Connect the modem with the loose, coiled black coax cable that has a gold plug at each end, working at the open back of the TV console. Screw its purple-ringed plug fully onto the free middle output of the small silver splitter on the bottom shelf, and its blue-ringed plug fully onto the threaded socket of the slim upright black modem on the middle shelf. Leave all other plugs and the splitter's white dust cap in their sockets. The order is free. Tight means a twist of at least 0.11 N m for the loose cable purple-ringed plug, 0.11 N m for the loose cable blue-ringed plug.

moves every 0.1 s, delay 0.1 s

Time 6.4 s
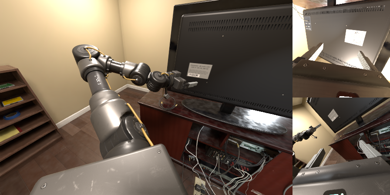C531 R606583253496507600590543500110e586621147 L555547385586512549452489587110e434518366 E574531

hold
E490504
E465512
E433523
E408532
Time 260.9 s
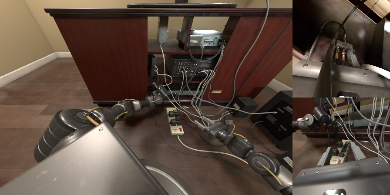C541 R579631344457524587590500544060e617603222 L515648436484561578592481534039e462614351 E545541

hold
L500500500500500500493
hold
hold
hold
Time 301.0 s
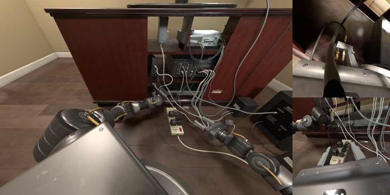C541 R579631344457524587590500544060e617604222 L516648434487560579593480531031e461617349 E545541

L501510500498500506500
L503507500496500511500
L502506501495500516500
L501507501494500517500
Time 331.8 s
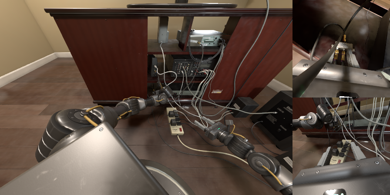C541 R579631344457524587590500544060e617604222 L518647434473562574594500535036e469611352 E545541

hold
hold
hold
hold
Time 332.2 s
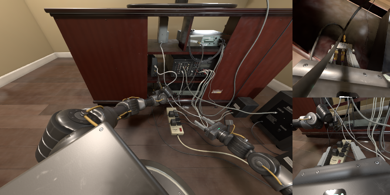C541 R579631344457524587590500544060e617604222 L518647434473562574594500535036e469611352 E545541

L498500501499500502503
L497501501499500503500
L497503501499500504500
L499505500499500503500
L500506500499500503500
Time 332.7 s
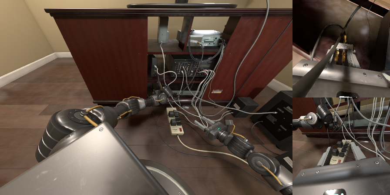C541 R579631344457524587590500544060e617604222 L517648435471561574594502535039e470610353 E545541

L500506500499500502500
hold
hold
hold
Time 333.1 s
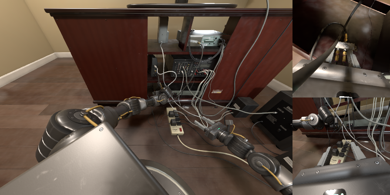C541 R579631344457524587590500544060e617603222 L517650435469561573594506534039e471611352 E545541

hold
hold
L501499500497500507500
L501498501495500513491
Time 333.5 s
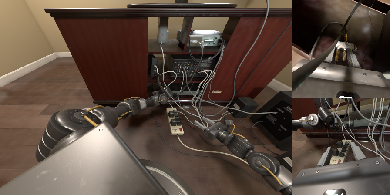C541 R579631344457524587590500544060e617604222 L517650435469561573594507534039e471611352 E545541

L503498501494500515500
L505499502495500513481
L507500502497500508500
L506500502499500504493
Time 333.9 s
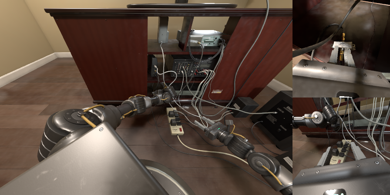C541 R579631344457524587590500544060e617604222 L518649436458559568591526533020e480606352 E545541

L505501502
L504501502
L503500501
L502501500500500499500
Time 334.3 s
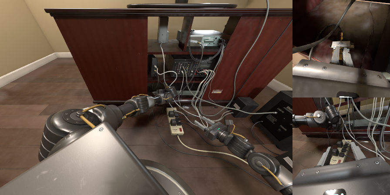C541 R579631344457524587590500544060e617604222 L520650436457559568590528533012e485605352 E545541

L500501500502500493500
L499502499505499486500
L498502500506499484500
L498502500505500486500
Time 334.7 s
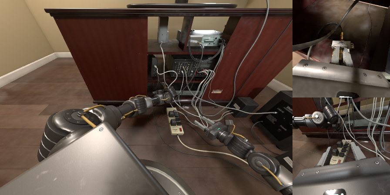C541 R579631344457524587590500544060e617604222 L520650436464561571593516534013e481607352 E545541

L499503500503500491500
L499503500502500494500
L499503500
hold
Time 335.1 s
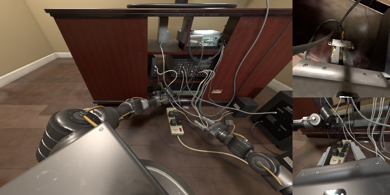C541 R579631344457524587590500544060e617604222 L520651436471561573594503534013e475610351 E545541

hold
hold
L499502500500499501494
L499502500500499501494
L499502500499500500494
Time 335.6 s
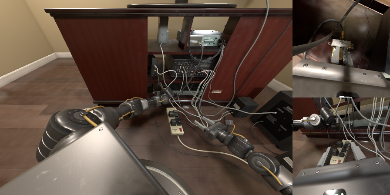C541 R579631344457524587590500544060e617604222 L520651436471561574594503535012e475611351 E545541

L500501500499500500494
L500501500499500500494
L500501500500500500494
hold
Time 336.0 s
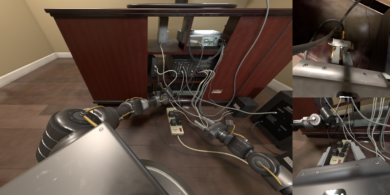C541 R579631344457524587590500544060e617604222 L520651436471562573594503535011e475611351 E545541

hold
L500501500498500505500
L500501500496500509500
L500501500495500512500
L500501500495500512500
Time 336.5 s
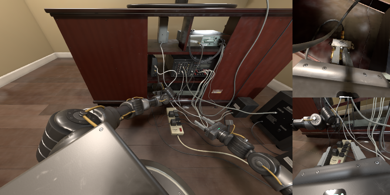C541 R579631344457524587590500544060e617604222 L520651436468561572593509535011e477609351 E545541

hold
L500501500498500504500
hold
hold
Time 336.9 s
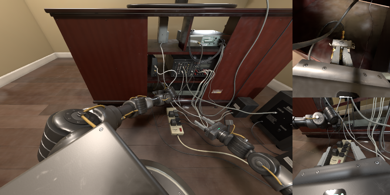C541 R579631344457524587590500544060e617604222 L520651436461560570592520534011e482607351 E545541

hold
L500501500499500504500
L500501500497500507500
L501501500496500509500
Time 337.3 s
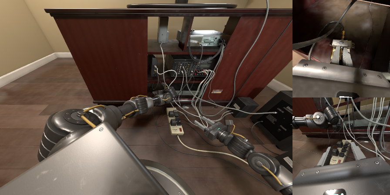C541 R579631344457524587590500544060e617604222 L520651436460560569592522534011e483606351 E545541

L501501500496500509500
L500501500497500507500
hold
hold
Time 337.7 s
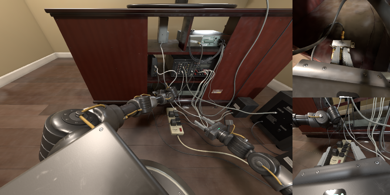C541 R579631344457524587590500544060e617604222 L520651436454558567589533532011e489603351 E545541

hold
hold
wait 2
L499501499500500500510
L499500499501500498500
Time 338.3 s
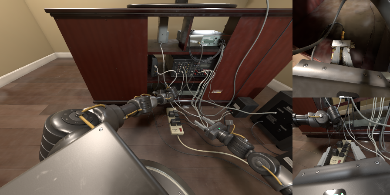C541 R579631344457524587590500544060e617604222 L520651436454558567589533532011e489603351 E545541

L499501499503499493500
L500502500505499487500
L500502500506500483500
L499503500506500482492
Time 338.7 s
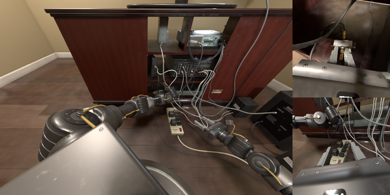C541 R579631344457524587590500544060e617604222 L520650436460560569591522534020e484605351 E545541

L499504500507500481500
L499506501506500481500
L499507501504501486500
hold
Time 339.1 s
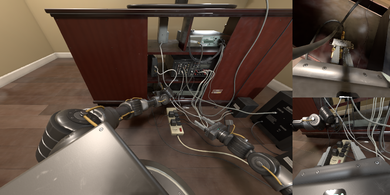C541 R579631344457524587590500544060e617604222 L520651436474561574594498535013e474611351 E545541

L500500500
hold
hold
hold
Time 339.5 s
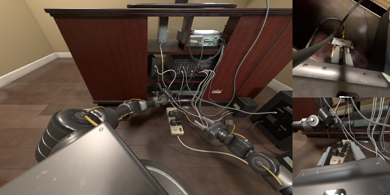C541 R579631344457524587590500544060e617603222 L520651436476561575594495535013e472613350 E545541

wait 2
L500500500500500500494
L500500500500500500494
L500500500500500500494
L500500500500500500494
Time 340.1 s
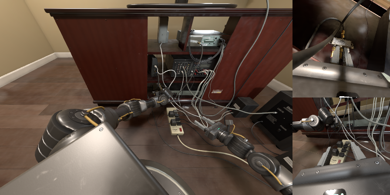C541 R579631344457524587590500544060e617604222 L520651436476561575594495534012e472613350 E545541

L500501500500500500494
L500501500500500500494
hold
hold
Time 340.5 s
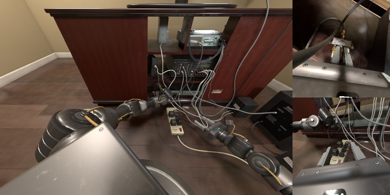C541 R579631344457524587590500544060e617604222 L520651436476561575594495535011e472613350 E545541

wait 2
L500501501498500504500
L500502501496500509500
L500501501495500512500
L500501501495500512500
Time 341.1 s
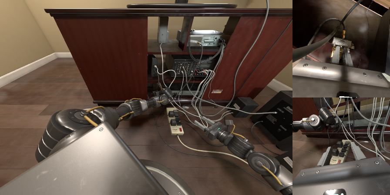C541 R579631344457524587590500544060e617604222 L520651436472561574594500535011e474611351 E545541

L500501501495500512500
L500500501496500511500
L500500501497500508500
hold
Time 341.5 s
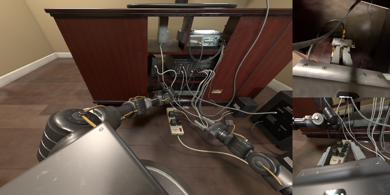C541 R579631344457524587590500544060e617604222 L520651437463561570592517534011e481607351 E545541

hold
hold
hold
L501501500499500504500
L501501500498500508500
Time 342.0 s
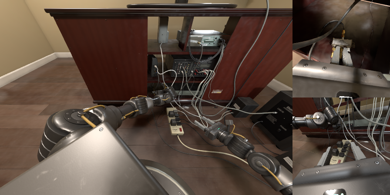C541 R579631344457524587590500544060e617604222 L520651437461561569592520534011e483607351 E545541

L501501500497500509500
L500501500496500509500
hold
hold
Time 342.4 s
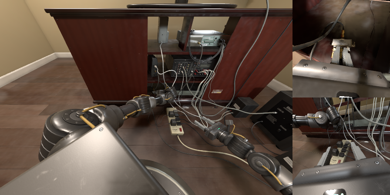C541 R579631344457524587590500544060e617604222 L520651437455559567589530533011e488604350 E545541

hold
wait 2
L499500500500500501510
L498500500501500499500
L498499500503500494500
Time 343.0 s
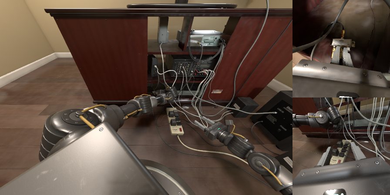C541 R579631344457524587590500544060e617604222 L520651437454559567589532533011e489603350 E545541

L499500500504500489500
L499501500505500486500
L499502500505500486497
L499503500504499490500
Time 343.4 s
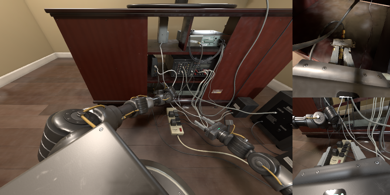C541 R579631344457524587590500544060e617604222 L520650437462560570592520534016e482607351 E545541

hold
L499504500500500498500
hold
hold
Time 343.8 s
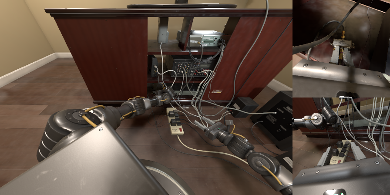C541 R579631344457524587590500544060e617604222 L520650437466560572593511535015e478609351 E545541

hold
hold
L500501500497500505500
L501498500495500510509
L499497500496500510500
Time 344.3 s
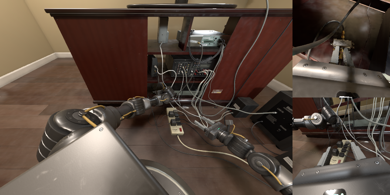C541 R579631344457524587590500544060e617604222 L520650437466561572593512534014e479608351 E545541

L497495499498500507522
L494497498
L494498498
L495499499502500494500
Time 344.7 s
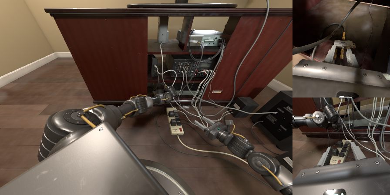C541 R579631344457524587590500544060e617603222 L519649436459560569591523534035e482606352 E545541

L497498500504500487500
L498496501506500483500
L497495502506500483500
L497497501505500486500
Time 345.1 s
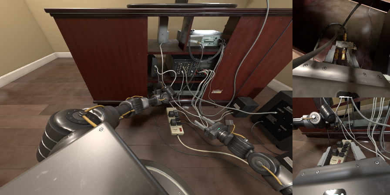C541 R579631344457524587590500544060e617603222 L517648436468561572594509534035e474609352 E545541

L497498501504500489500
L499500501503500494500
Le495500501
L500500500
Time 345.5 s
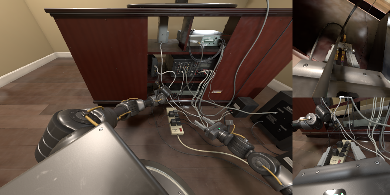C541 R579631344457524587590500544060e617603222 L517647436477562575594494534035e468613351 E545541

hold
hold
hold
L499501501498500503503
L498502501497500507500
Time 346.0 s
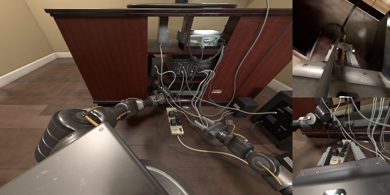C541 R579631344457524587590500544060e617604222 L517648437477561576594493534035e467613352 E545541

L498503502497500509500
L499504501497500508500
L500505501498499506500
L501504500
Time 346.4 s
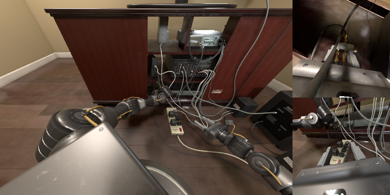C541 R579631344457524587590500544060e617604222 L516649437471561573594503534038e470611352 E545541

L500502500499500502500
hold
hold
L500501500
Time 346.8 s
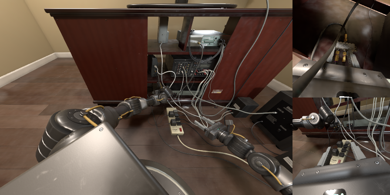C541 R579631344457524587590500544060e617604222 L516650437469561572594507535038e472610352 E545541

hold
L500500500499500503500
L500499500497500508500
L502499501496500511492
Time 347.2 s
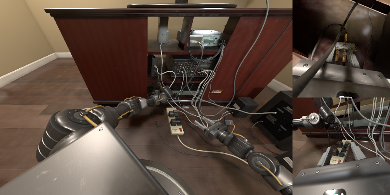C541 R579631344457524587590500544060e617604222 L516650437468561572594508534038e473610352 E545541

L504499501496500511500
L505500501497500509482
L505501502
L506500502499500501492
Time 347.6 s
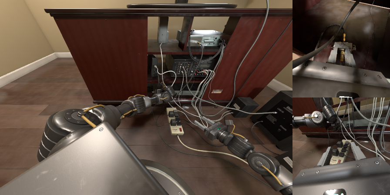C541 R579631344457524587590500544060e617604222 L517649438461560570592521534024e480606352 E545541

L506501502
hold
L503500501
L501500500502500497500
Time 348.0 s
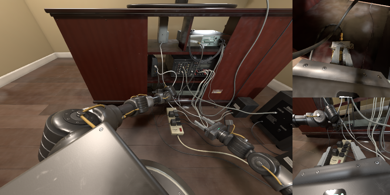C541 R579631344457524587590500544060e617604222 L519650438459560569591524533012e484605352 E545541

L500501500504500491500
L498502500505500487500
L499503500505500487500
L499503500503500491500
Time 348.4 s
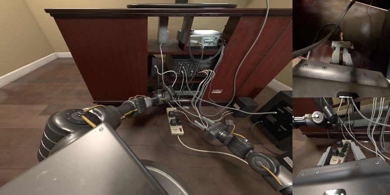C541 R579631344457524587590500544060e617604222 L519650438465561571593513534012e479607352 E545541

L500504500502500494500
L499504500
L499505500
L499505500
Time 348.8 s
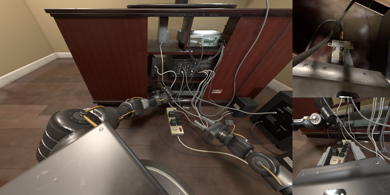C541 R579631344457524587590500544060e617604222 L519651439471561574594503534012e476610351 E545541

hold
hold
hold
hold
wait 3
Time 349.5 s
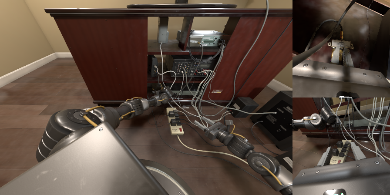C541 R579631344457524587590500544060e617604222 L519651439471561574594503534012e476610351 E545541

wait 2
L500504500498499503500
L500504500498499505500
L500504500499500501500
L499505499501501496500
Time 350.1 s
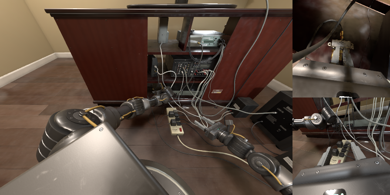C541 R579631344457524587590500544060e617604222 L519651439469561573593506535012e477610351 E545541

L499504499502500494500
L499504499501500495500
L499504500500500497497
hold
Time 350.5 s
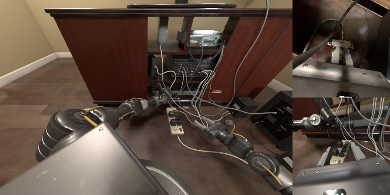C541 R579631344457524587590500544060e617604222 L519651439474561575594498535012e475611351 E545541

hold
hold
L499503500499500500496
L499503500499500500509
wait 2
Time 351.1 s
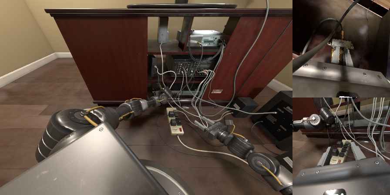C541 R579631344457524587590500544060e617604222 L519651439474561575594497535012e474612351 E545541

hold
L499503500500500501490
hold
hold
hold
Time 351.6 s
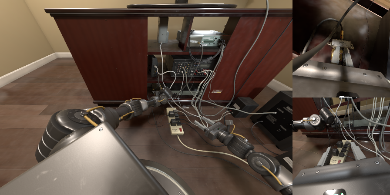C541 R579631344457524587590500544060e617604222 L519652439474561575594497535011e474612351 E545541

L499502500
L499500500
hold
hold
hold
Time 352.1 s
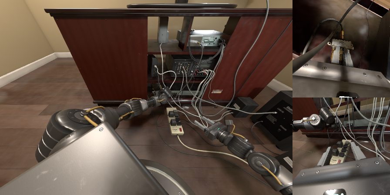C541 R579631344457524587590500544060e617604222 L519651438474561575594498535011e474612351 E545541

L500500500498500504500
L500500500497500507500
L501500500496500510500
L501501500496500509500
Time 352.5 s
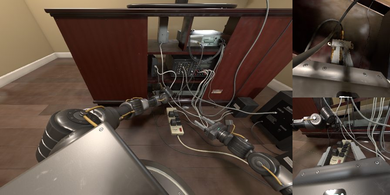C541 R579631344457524587590500544060e617604222 L519651439470561573594504535011e476611351 E545541

L501500500497500506500
L500501499499500503500
hold
hold
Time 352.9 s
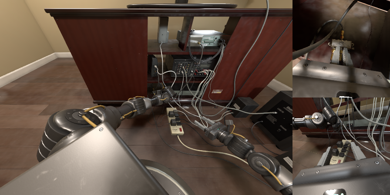C541 R579631344457524587590500544060e617604222 L519651438466561571593511535011e479608351 E545541

hold
L500501500499500504500
L500500500497500507500
L500501500496500509500
L500501500497500508500
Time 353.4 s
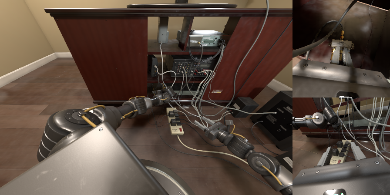C541 R579631344457524587590500544060e617604222 L519651438463561571593516535011e481607351 E545541

L501500500498500506500
hold
hold
L500501500
